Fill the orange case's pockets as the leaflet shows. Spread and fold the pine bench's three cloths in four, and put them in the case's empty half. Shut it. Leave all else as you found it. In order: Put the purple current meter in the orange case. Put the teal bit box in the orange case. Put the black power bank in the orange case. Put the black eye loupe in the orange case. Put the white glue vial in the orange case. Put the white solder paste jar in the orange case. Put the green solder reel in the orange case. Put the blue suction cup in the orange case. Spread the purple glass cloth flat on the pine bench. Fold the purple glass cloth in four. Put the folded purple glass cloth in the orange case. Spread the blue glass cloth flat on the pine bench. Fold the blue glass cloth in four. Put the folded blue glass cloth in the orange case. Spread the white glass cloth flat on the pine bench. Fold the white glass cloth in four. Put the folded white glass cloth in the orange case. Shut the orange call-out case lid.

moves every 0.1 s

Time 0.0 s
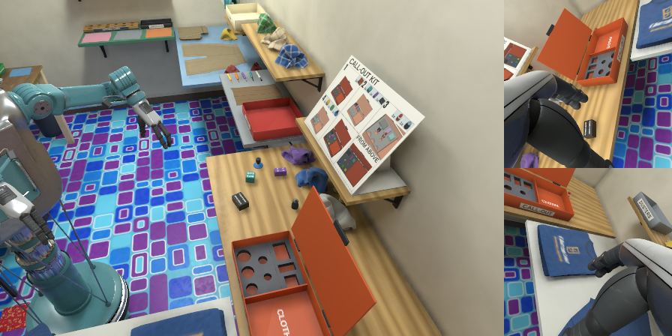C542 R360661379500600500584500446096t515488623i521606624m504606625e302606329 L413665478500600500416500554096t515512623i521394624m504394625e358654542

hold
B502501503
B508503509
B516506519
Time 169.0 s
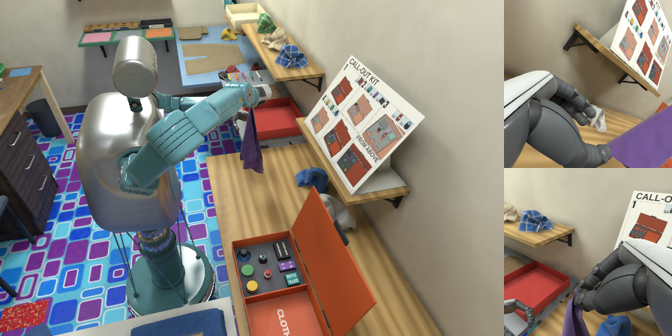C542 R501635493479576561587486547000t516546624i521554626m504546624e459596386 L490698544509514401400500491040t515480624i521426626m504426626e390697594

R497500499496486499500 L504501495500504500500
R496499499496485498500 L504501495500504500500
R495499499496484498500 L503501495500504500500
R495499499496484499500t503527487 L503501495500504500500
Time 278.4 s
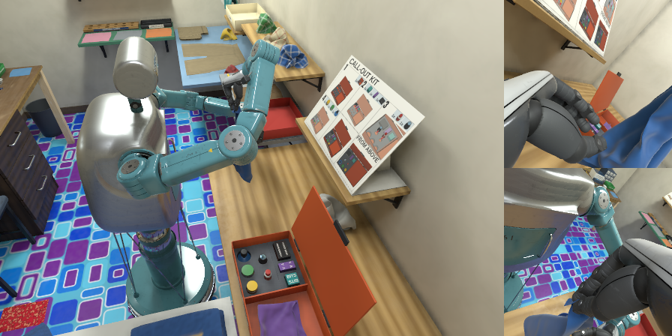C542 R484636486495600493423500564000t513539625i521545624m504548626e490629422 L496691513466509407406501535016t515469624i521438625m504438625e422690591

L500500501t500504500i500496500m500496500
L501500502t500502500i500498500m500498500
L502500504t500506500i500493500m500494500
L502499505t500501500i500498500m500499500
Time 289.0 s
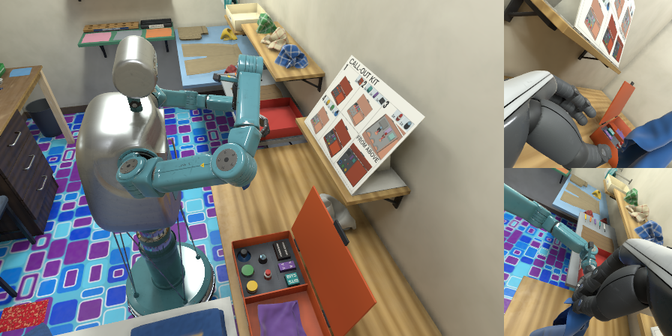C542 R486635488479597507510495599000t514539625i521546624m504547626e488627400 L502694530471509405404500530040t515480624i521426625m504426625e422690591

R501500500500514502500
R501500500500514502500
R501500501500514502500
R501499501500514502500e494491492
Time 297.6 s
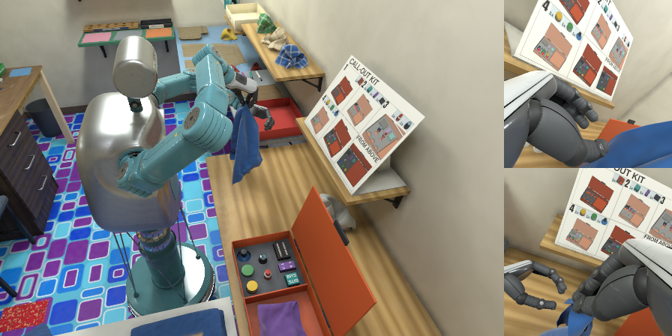C542 R495635490501595531600500496000t514539625i521546624m504547625e473601404 L507664498499507400400500501025t516473624i521434625m504431626e431665596

L501499479t500495499i500503499m500502499
L501501481t500502501i500498501m500501500
L500501482t500498500i500501500m500502500e515475491
L500501482t500502501i500499501e514480490
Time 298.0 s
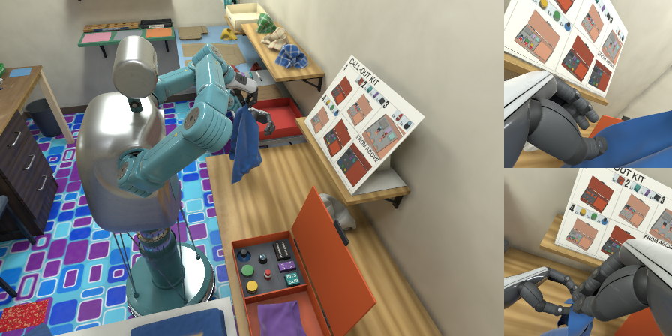C542 R495635490501595531600500496000t514539625i521546624m504547625e473601404 L507664490498507400400500502022t515471624i521434625m504433625e438655593

L501504484e512486491
L501507487500500500500e511492490
L502510493t499500500i500501500m500501500
L502511497t500499500i500502500m500502500
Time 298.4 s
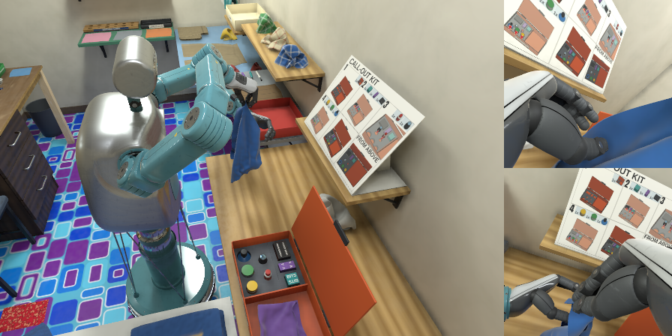C542 R495635490501595531600500496000t514539625i521546624m504547625e473601404 L508666484498507400400500502022t515472624i521435626m504434625e442652589

L503513499t500496499i500503499m500501500
L503513500t500498500i500502500m500502500
L503513500t500498500i500502500m500501500
L503512501t500495499i500504499m500502499
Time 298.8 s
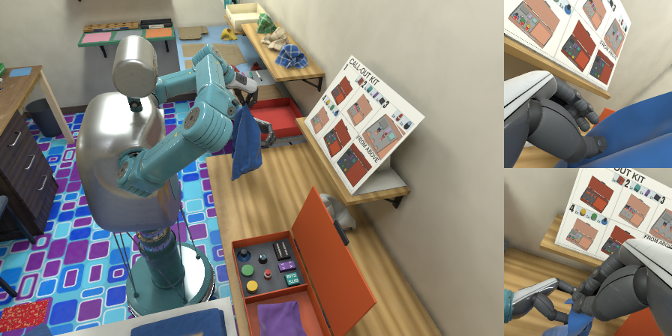C542 R495635490501595531600500496000t514539625i521546624m504547625e473601404 L509672484498507400400500502017t515469624i521437625m504436625e443658588

L503512500t500499500i500501500m500501500
L503512501t500501500m500499500
L503511501m500500501
L502511501i500499500
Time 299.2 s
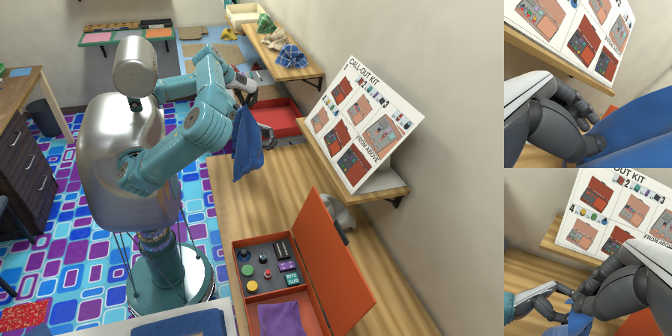C542 R495635490501595531600500496000t514539625i521546624m504547625e473601404 L510677484498507400400500502016t515468624i521438625m504437625e442665588

L502512501m500501500
L503512501i499500500
L502510501t500497499i500503499m500502499
L502509501t500499500i500501500m500501500
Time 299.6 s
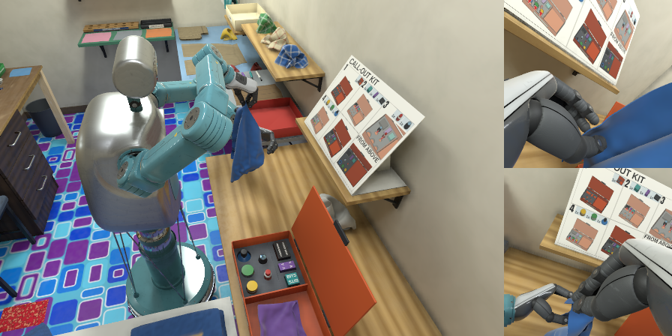C542 R495635490501595531600500496000t514539625i521546624m504547625e473601404 L511681485498507400400500502015t515468624i521439625m504438625e440674586

L502506501t500498500i500501500m500501500
L501504501t500495499i500503499m500502499
Lt500501500i500499500m500499500
L500501500t500502501
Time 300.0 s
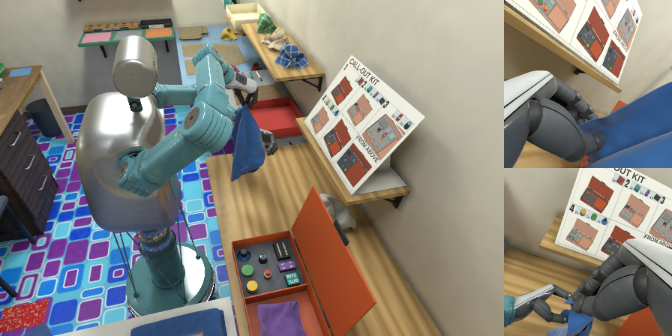C542 R495635490501595531600500496000t514539625i521546624m504547625e473601404 L512683485498507400400500502010t515465623i521441624m504439624e439680585

Lm500499501
hold
hold
hold
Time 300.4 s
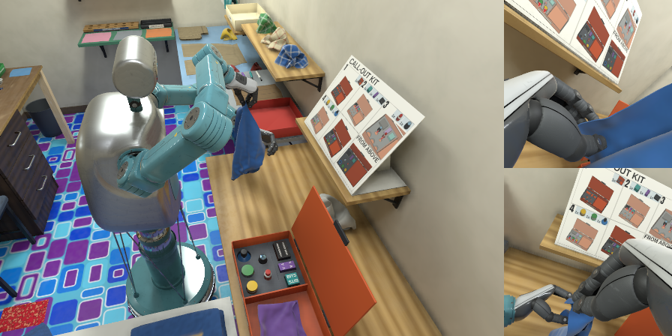C542 R495635490501595531600500496000t514539625i521546624m504547625e473601404 L512683485498507400400500502015t515468625i521438625m504438625e439680585

hold
hold
hold
hold
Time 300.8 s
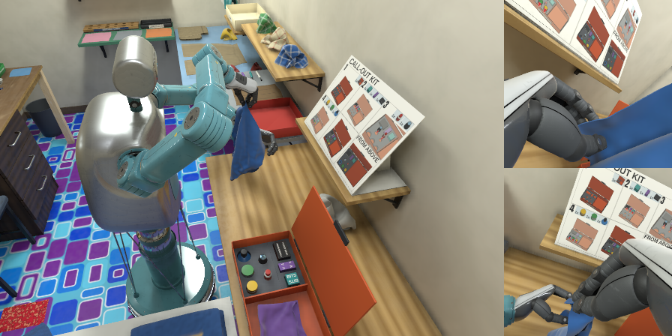C542 R495635490501595531600500496000t514539625i521546624m504547625e473601404 L512683485498507400400500502015t515468625i521438625m504438625e439680585

hold
hold
hold
hold
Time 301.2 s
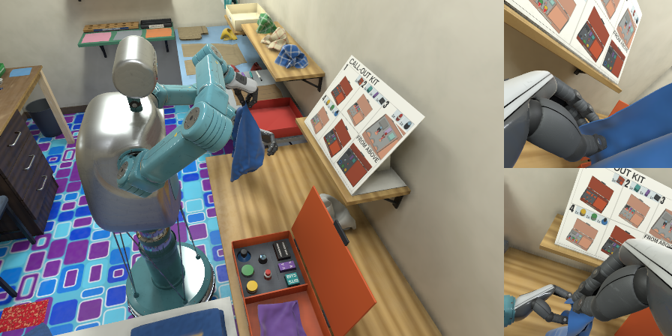C542 R495635490501595531600500496000t514539625i521546624m504547625e473601404 L512683485498507400400500502015t515468625i521438625m504438625e439680585

hold
hold
hold
hold
hold
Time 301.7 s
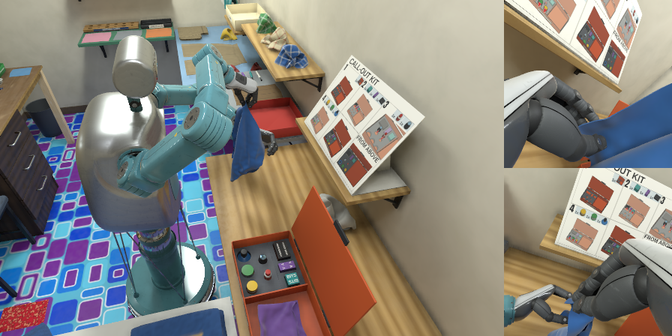C542 R495635490501595531600500496000t514539625i521546624m504547625e473601404 L512683485498507400400500502015t515468625i521438625m504438625e439680585

hold
hold
hold
hold
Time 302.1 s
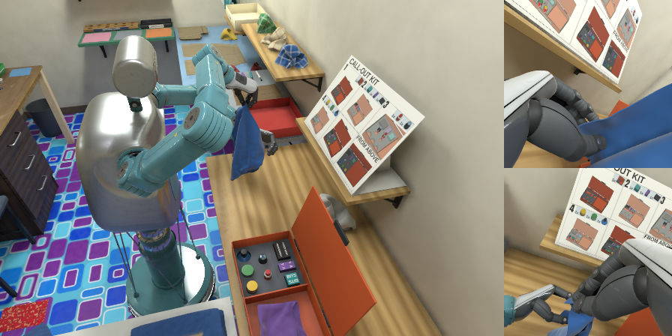C542 R495635490501595531600500496000t514539625i521546624m504547625e473601404 L512683485498507400400500502015t515468625i521438625m504438625e439680585

hold
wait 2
L500501501
L500502501t500499500i500501501m500501500
L500504502
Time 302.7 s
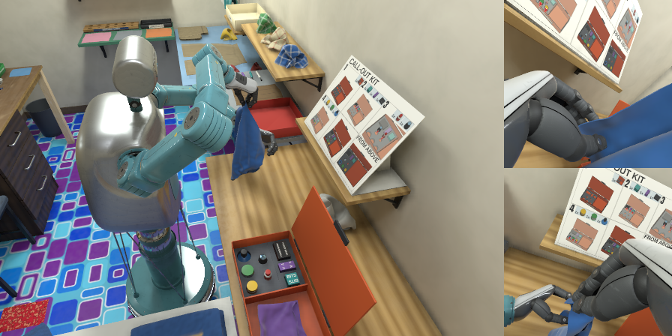C542 R495635490501595531600500496000t514539625i521546624m504547625e473601404 L512684485498507400400500502015t515468625i521438625m504438625e438681585

L501505502i500501500m500501500
L500507503t500499500
L500506504i500501500m500501500
L500506505
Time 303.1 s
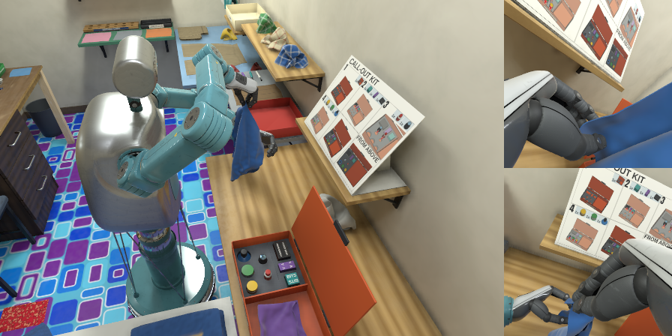C542 R495635490501595531600500496000t514539625i521546624m504547625e473601404 L512686486498507400400500502013t515467625i521439626m504439625e436686584

L500506505
L500505504
L500504504
hold
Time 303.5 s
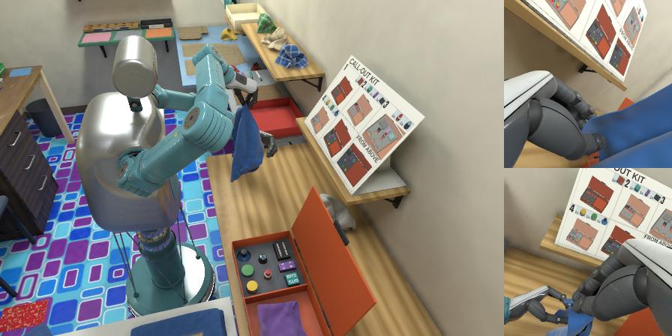C542 R495635490501595531600500496000t514539625i521546624m504547625e473601404 L512688488498507400400500502012t515467625i521440626m504440625e433690583

L500502501
hold
hold
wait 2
L500500502
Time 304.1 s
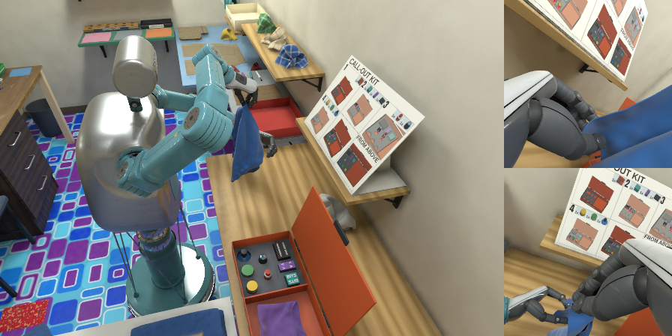C542 R495635490501595531600500496000t514539625i521546624m504547625e473601404 L512688489498507400400500502012t515467625i521440626m504440625e433691583

L499500503
L498499506
L498499507
L498499508
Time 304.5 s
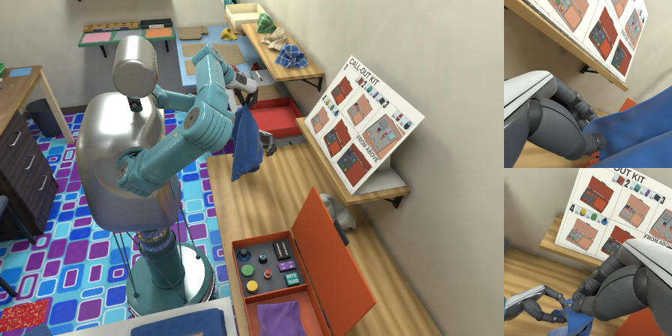C542 R495635490501595531600500496000t514539625i521546624m504547625e473601404 L511688491498507400400500502012t515467625i521440626m504440625e431692584

L498499507
L498499505
hold
L500500501
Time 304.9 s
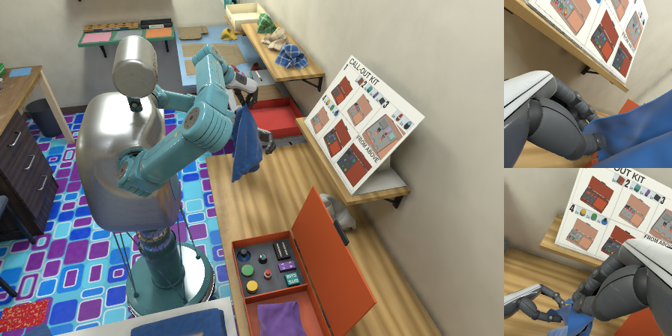C542 R495635490501595531600500496000t514539625i521546624m504547625e473601404 L511688493498507400400500502012t515467625i521440626m504440625e430692585

hold
hold
L500500500500500499500
hold
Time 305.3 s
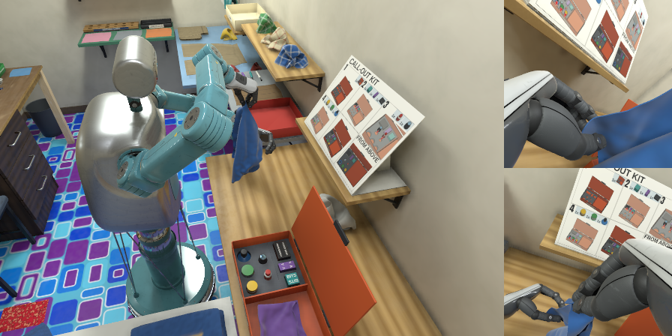C542 R495635490501595531600500496000t514539625i521546624m504547625e473601404 L511688493498507400400500502012t515467625i521440626m504440625e430693584

hold
hold
L499499501
L499499503
L498499507
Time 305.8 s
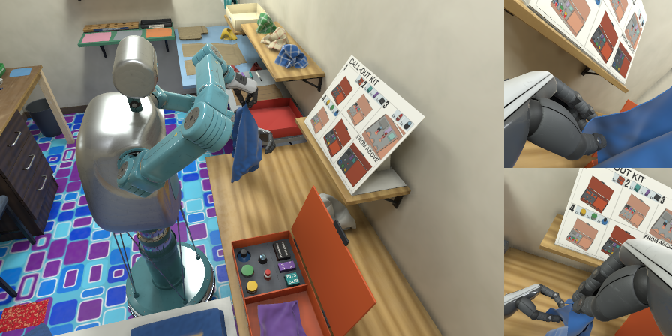C542 R495635490501595531600500496000t514539625i521546624m504547625e473601404 L511688494498507400400501502012t515467625i521440626m504440625e429693585

L496499509
L496498510500500501500
L496498511
L496497510
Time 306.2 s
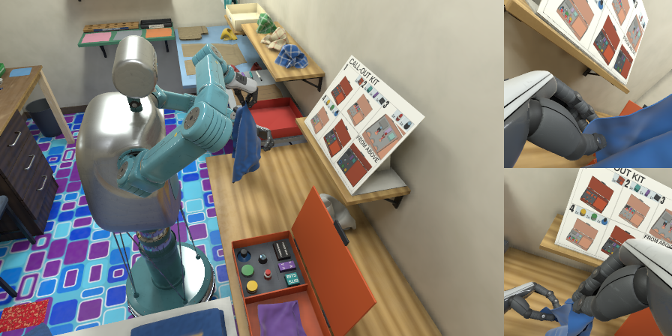C542 R495635490501595531600500496000t514539625i521546624m504547625e473601404 L509687498498507400400500502012t515467625i521440626m504440625e426692587

L496498509
L498499506
L499500504
hold
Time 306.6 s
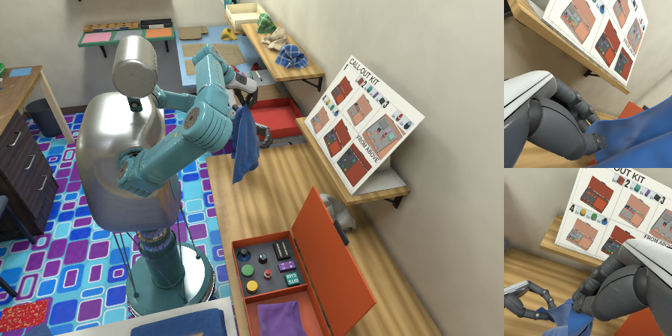C542 R495635490501595531600500496000t514539625i521546624m504547625e473601404 L508687501498507400400500502012t515467625i521440626m504440625e424693588

hold
hold
hold
hold
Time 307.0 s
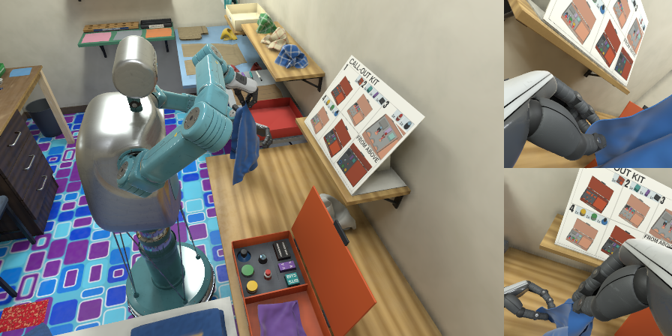C542 R495635490501595531600500496000t514539625i521546624m504547625e473601404 L508687501498507400400500502012t515467625i521440626m504440625e424693588

hold
Lt500494500i500507500m500505500
hold
Lt500494500i500508499m500505500
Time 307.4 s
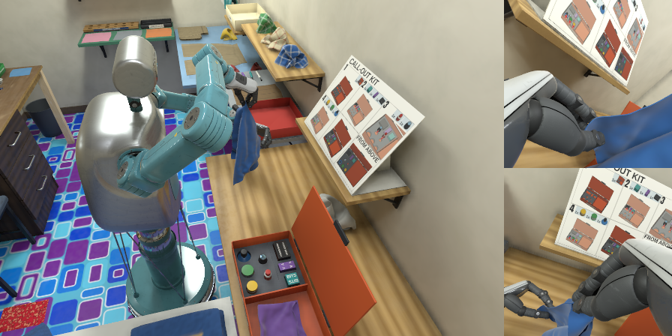C542 R495635490501595531600500496000t514539625i521546624m504547625e473601404 L508687501498507400400500502002t515462625i521446626m504444626e424693588

Lt500494500i500508499m500506500
Lt500495500i500506499m500505500
Lt500493500i500506499m500506500
Li500504499
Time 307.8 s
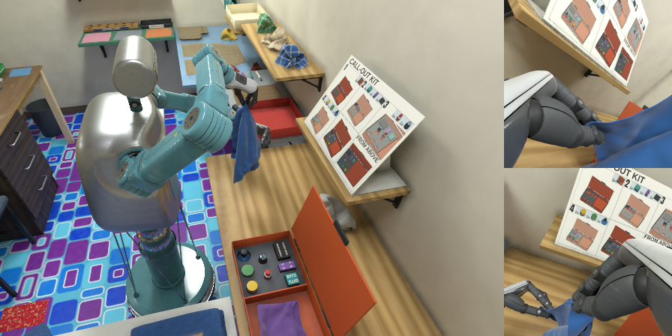C542 R495635490501595531600500496000t514539625i521546624m504547625e473601404 L508687501498507400400500502000t515461626i522449626m504449626e424693588

Lt501485494i498510496m500505497
Lt503471489i497518492m501510495
Lt504464484i496524489m501512494
Li497523489m501512494
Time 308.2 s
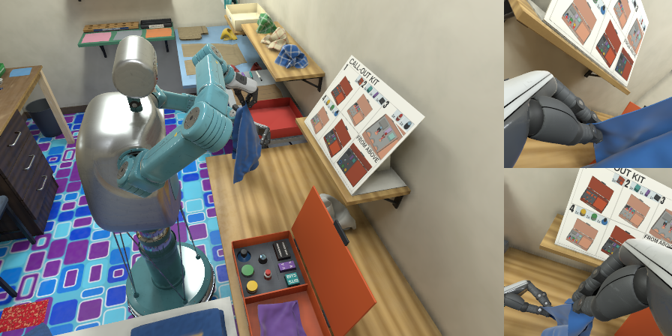C542 R495635490501595531600500496000t514539625i521546624m504547625e473601404 L508687501498507400400500502000t513458625i522451625m505451626e424693588

L499500499500501500500
L500500500
hold
hold
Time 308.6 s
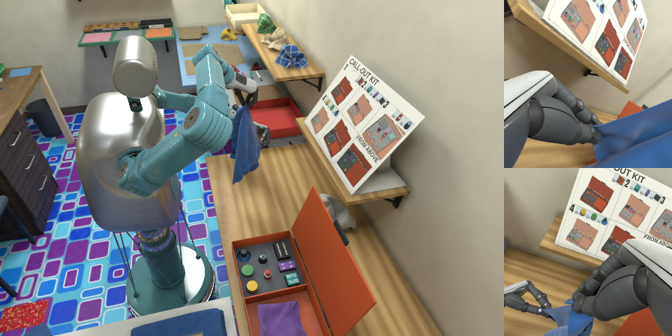C542 R495635490501595531600500496000t514539625i521546624m504547625e473601404 L508687501497507400400500503000t512458625i522452625m502451626e424693588

hold
hold
hold
hold
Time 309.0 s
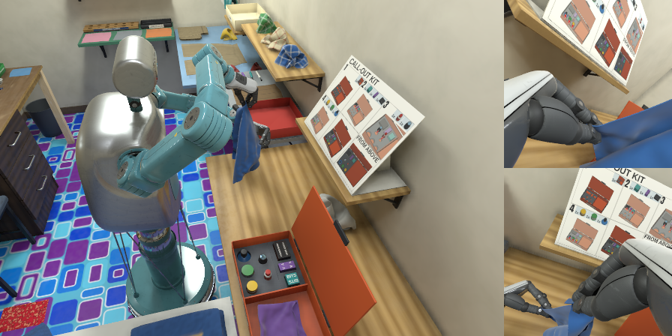C542 R495635490501595531600500496000t514539625i521546624m504547625e473601404 L508687501497507400400500503000t512458625i522452625m502451626e424693588

hold
hold
hold
hold
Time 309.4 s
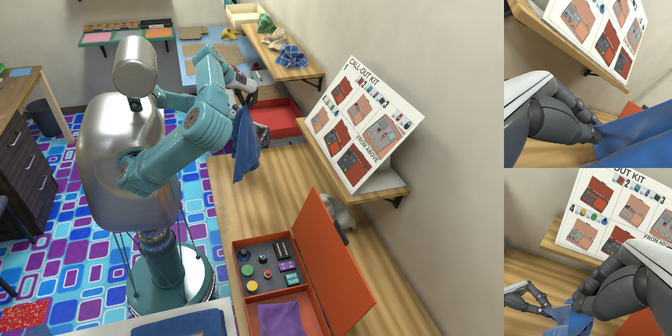C542 R495635490501595531600500496000t514539625i521546624m504547625e473601404 L508687501497507400400500503000t512458625i522452625m502451626e424693588

hold
hold
hold
hold
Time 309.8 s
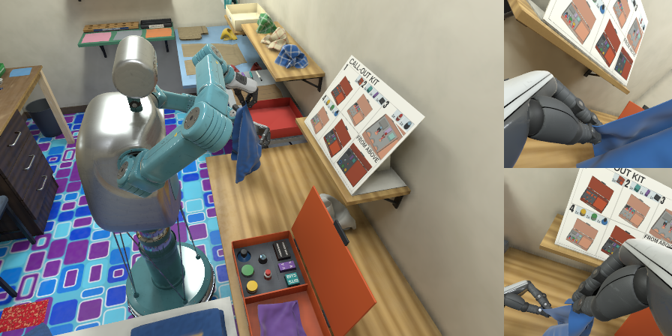C542 R495635490501595531600500496000t514539625i521546624m504547625e473601404 L508687501498507400400500502000t512458625i522452625m502451626e424693588

Lt507466485
hold
hold
hold
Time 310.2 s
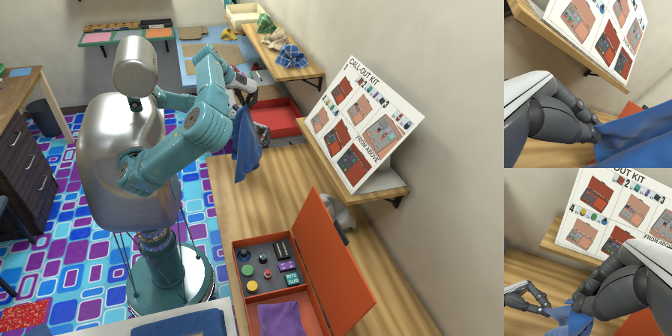C542 R495635490501595531600500496000t514539625i521546624m504547625e473601404 L508686501498507400400500502000t512458625i522452625m502451627e424693588

hold
hold
hold
hold
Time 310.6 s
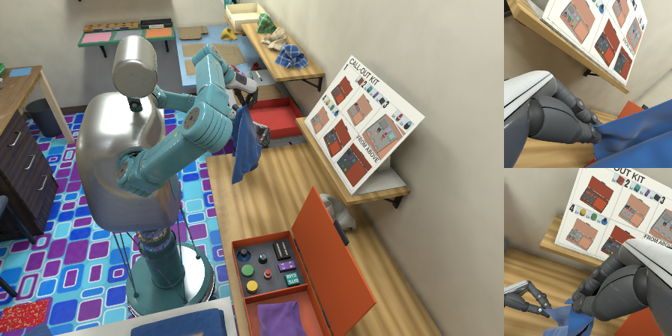C542 R495635490501595531600500496000t514539625i521546624m504547625e473601404 L508686500497507400400500503000t512458625i522452625m502452626e424693588

hold
hold
hold
hold
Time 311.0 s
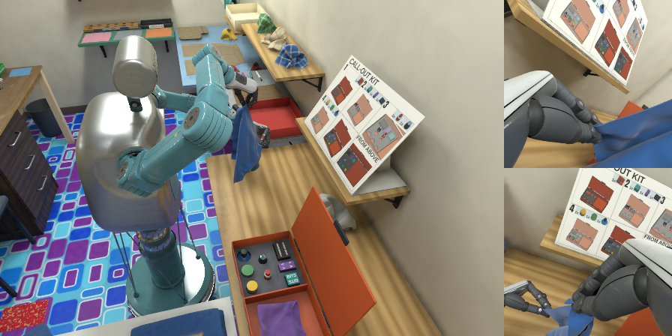C542 R495635490501595531600500496000t514539625i521546624m504547625e473601404 L508687501497507400400500503000t512458625i522452625m502452626e424693588

hold
hold
hold
hold
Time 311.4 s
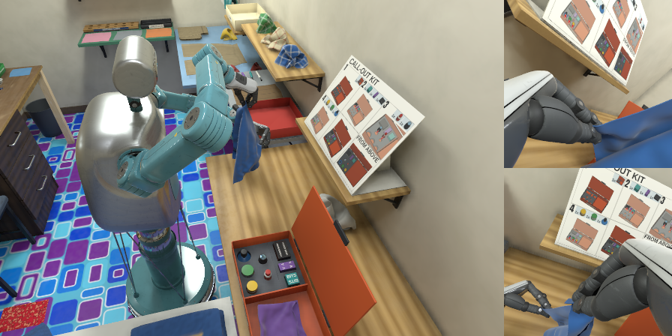C542 R495635490501595531600500496000t514539625i521546624m504547625e473601404 L508687501497507400400500503000t512458625i522452625m502452626e424693588

hold
hold
hold
hold
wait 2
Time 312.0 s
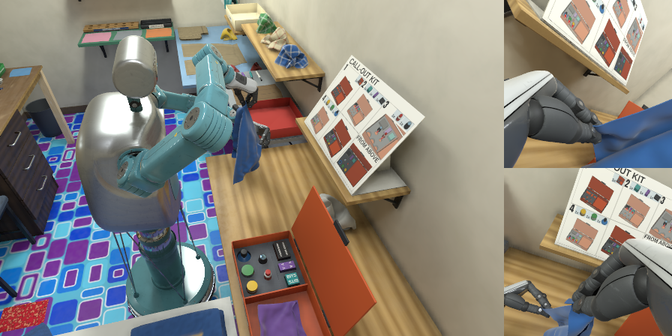C542 R495635490501595531600500496000t514539625i521546624m504547625e473601404 L508687501497507400400500503000t512458625i522452625m502452626e424693588

hold
hold
hold
hold
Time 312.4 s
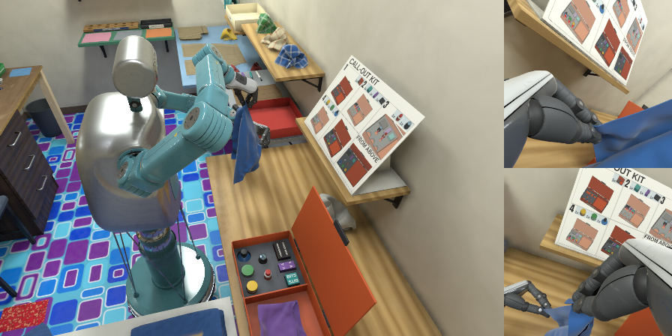C542 R495635490501595531600500496000t514539625i521546624m504547625e473601404 L508687501497507400400500503000t512458625i522452625m502452626e424693588

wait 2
R499501501500499500500 L500499502501500499500
R497502503500497499500 L501498504502501499500
R495504506499493499500 L502496507505503498500
R493506509499490498500 L503495510508504496500
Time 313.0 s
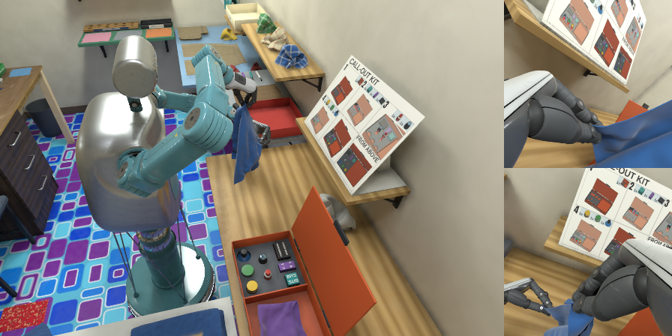C542 R493636491501595530600499501000t514539625i521546624m504547625e474602404 L508686502496510401400501504000t512458625i522452625m502452626e425692588

R492508511499487498500 L504494514510505495500
R490508513499485497500 L504494516511506495500
R490508513499484497500 L504492516511506494500
R490509513499484497500 L505493515512506494500
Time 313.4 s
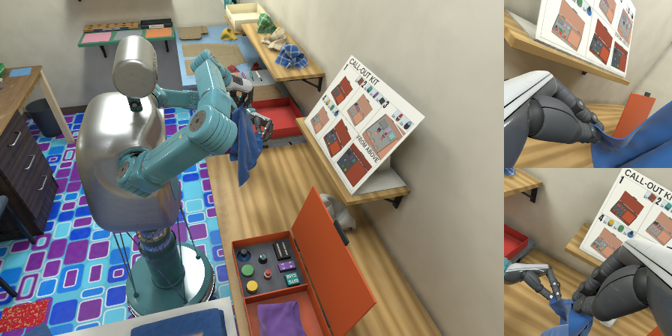C542 R490639496499596528598495521000t513539625i521546624m504547625e476604405 L509684508489526404401508513000t512457625i522452625m502452626e427688589

R490509513499484497500 L505493515512506494500
R489509514499484497500 L504493515512506494500
R489509514499484497500e504505504 L504493516512506494500
R489509514499484498500 L504493516512506494500
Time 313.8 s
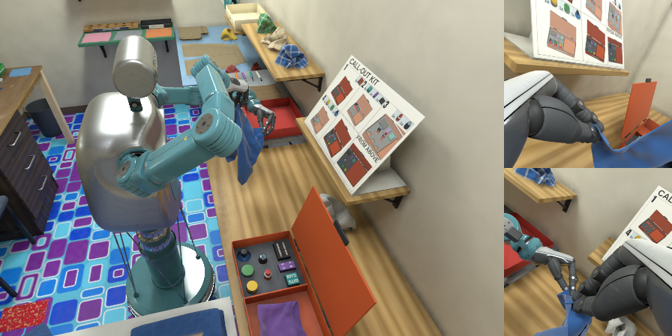C542 R485643502497596526590492543000t513539625i521546624m504547625e479607406 L511682515484543411404513523000t512457625i522452625m502452626e431683590

R490509513499484497500 L504493515512506495500
R490509513499484497500 L504493514512506495500
R490509513499484497500 L503494514511506494500
R490510513499484497500 L502494514511506494500
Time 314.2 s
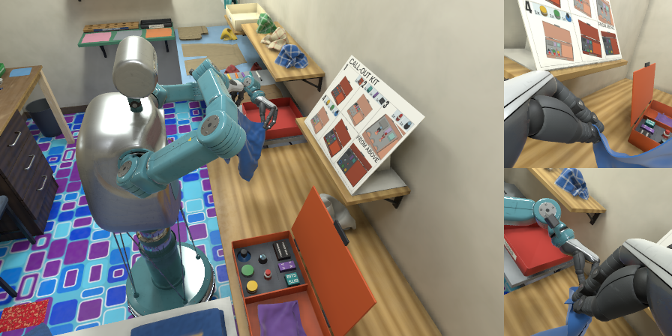C542 R481647507495597523577489563000t513539625i521546624m504547626e481610409 L513679522481558421407516534000t512457625i522452625m502452626e434677590

R490510514499484497500 L502494514512506494500
R490510514499484498500 L503494514512506494500
R489510514499485498500 L502495514512506494500
R488512515499485497500 L501495514512506494500
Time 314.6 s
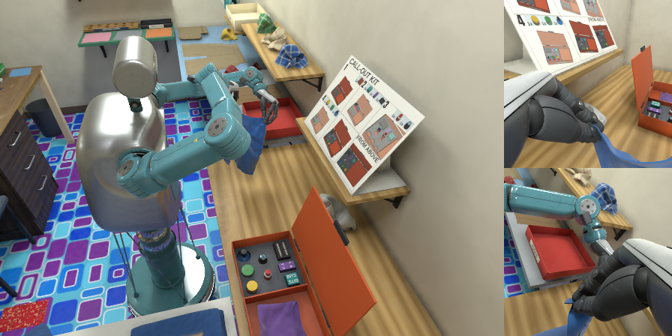C542 R477651513494598520561488579000t513539625i521546624m504547626e484615413 L514678528481572433412518544000t512457625i522452625m502452626e437672590

R488512516500484497500e504507512 L501496514512506494500
R488512516499484497500e505509513 L501496513512506495500
R489513515499484497500e505511516 L501496513512506495500
R488513516499484497500e505512517 L500496514511506494500
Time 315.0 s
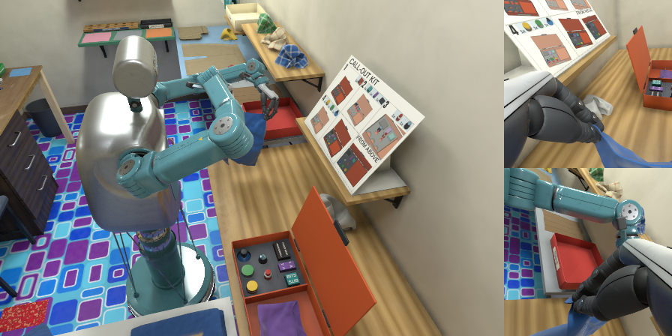C542 R472656519494598517541487590000t513540625i521546624m504547626e486618419 L514676534482584448418516555000t512456625i522451625m502452626e439666590

R488513516499484497500e504511516 L500497514511506494500
R487513516499484497500e503511518 L500497513512506494500
R488514516499484497500e503513519 L499497512512506494500
R488514516499484498500e502513520 L499497513512506494500
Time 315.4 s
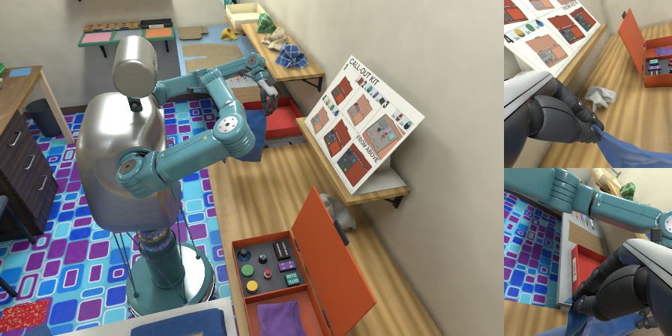C542 R467662526495599514518487598000t513540625i521546624m504548626e488623426 L514676540486592464424513564000t512456625i522451625m502452625e440662590

R488514516499484498500 L499497513512506494500
R488514516500484497500 L499498513512506495500
R488513516500484497500 L499498513512506495500
R488513516499485497500 L499498513511506494500
